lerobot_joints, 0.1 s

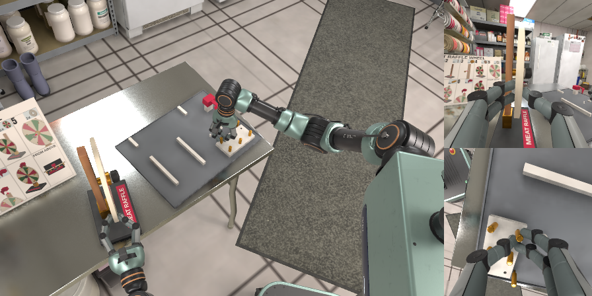R joints 24 34 76 31 -102 7, 519 -477 54, 0 0 -100, 97 -26 0, 0, tips 0 -9 145, 12 12 148, -12 1 143. L joints 37 -7 46 96 -51 -13, 733 -22 198, 57 -81 9, -82 -58 -1, 7, tips 0 13 145, 12 -11 147, -12 -11 146. Torso joints 762. Base. Camera 438 333 1127, 6 -58 -81, -98 -20 8
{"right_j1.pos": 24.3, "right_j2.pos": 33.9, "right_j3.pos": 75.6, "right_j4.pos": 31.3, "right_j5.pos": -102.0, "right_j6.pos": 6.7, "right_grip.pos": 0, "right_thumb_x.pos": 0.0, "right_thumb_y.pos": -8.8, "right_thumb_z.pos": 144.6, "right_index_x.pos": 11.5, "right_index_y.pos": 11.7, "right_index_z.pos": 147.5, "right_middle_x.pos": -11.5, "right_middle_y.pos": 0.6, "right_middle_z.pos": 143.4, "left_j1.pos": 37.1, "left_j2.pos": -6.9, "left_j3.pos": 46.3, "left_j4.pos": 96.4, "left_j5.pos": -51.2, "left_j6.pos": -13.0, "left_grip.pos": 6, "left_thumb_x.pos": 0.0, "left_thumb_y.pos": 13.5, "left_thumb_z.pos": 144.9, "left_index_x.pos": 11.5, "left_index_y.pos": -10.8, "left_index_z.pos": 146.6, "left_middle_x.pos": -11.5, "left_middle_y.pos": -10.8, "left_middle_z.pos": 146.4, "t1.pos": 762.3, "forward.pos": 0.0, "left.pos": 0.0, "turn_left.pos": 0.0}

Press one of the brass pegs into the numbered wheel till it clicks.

{"right_j1.pos": 24.1, "right_j2.pos": 35.1, "right_j3.pos": 79.3, "right_j4.pos": 33.7, "right_j5.pos": -103.7, "right_j6.pos": 8.6, "right_grip.pos": 0, "right_thumb_x.pos": 0.0, "right_thumb_y.pos": 0.8, "right_thumb_z.pos": 140.4, "right_index_x.pos": 11.5, "right_index_y.pos": -2.5, "right_index_z.pos": 141.4, "right_middle_x.pos": -11.5, "right_middle_y.pos": -1.9, "right_middle_z.pos": 142.2, "left_j1.pos": 35.9, "left_j2.pos": -7.2, "left_j3.pos": 52.1, "left_j4.pos": 88.2, "left_j5.pos": -50.5, "left_j6.pos": -4.4, "left_grip.pos": 0, "left_thumb_x.pos": 0.0, "left_thumb_y.pos": 0.8, "left_thumb_z.pos": 139.6, "left_index_x.pos": 11.5, "left_index_y.pos": -2.6, "left_index_z.pos": 143.4, "left_middle_x.pos": -11.5, "left_middle_y.pos": -1.8, "left_middle_z.pos": 142.8, "t1.pos": 762.4, "forward.pos": 0.0, "left.pos": 0.0, "turn_left.pos": 0.0}
